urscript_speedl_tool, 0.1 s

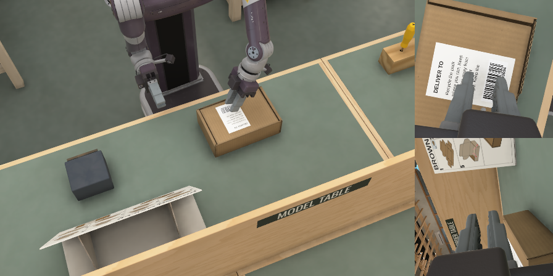R -204 1242 914, 38 14 -91, -5 99 13, 13. L 28 1268 916, -36 91 -22, -41 6 91, 26. Base. Camera 1380, -4 85 53, 100 4 0

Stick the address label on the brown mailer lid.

speedl(in_tool([0.038, -0.051, -0.024, 0.00, 0.00, 0.00]), a=5) # right
rq_move(131) # right
speedl(in_tool([-0.073, 0.043, -0.186, 0.27, 0.00, -0.02]), a=5) # left
rq_move(185) # left
set_base([0.000, 0.000, 0.00])
